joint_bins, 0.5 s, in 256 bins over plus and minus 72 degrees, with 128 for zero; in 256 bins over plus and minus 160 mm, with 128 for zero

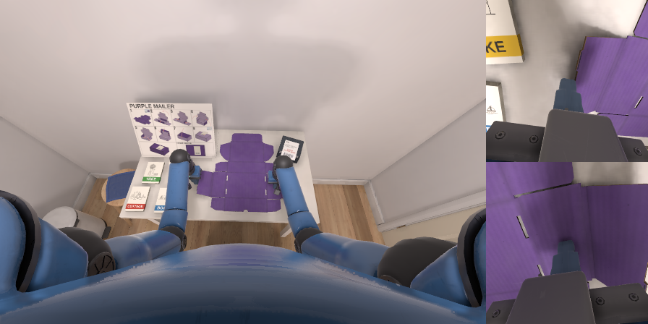R joints -9 8 77 0 -85 9, 475 -153 815, 0 -1 -100, 0 -100 1, 0. L joints 7 7 84 4 -91 -7, 475 249 844, 0 -7 -100, 0 -100 7, 0. Torso joints 790. Base. Camera 95 3 1699, 50 1 -86, 3 -100 0

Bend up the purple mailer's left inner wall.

128 128 128 128 128 128 0 123 128 134 135 121 133 1 128 128 128 128
